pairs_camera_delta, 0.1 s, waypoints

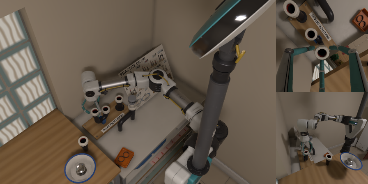R -264 120 1649, 0 64 77, -35 72 -60, 60, tips 0 -37 199, 32 18 199, -32 18 199. Base. Camera 1522, 0 -64 -77

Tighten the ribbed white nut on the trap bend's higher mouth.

position x=+0 y=+1 z=+0 rotation rx=+0.3 ry=-36.4 rz=-43.9 grip=+1 thumb thumb_x=+0 thumb_y=+0 thumb_z=+0 index index_x=+0 index_y=+0 index_z=+0 middle middle_x=+1 middle_y=+0 middle_z=+0 | base forward=+0 left=-1 turn_left=+0.0
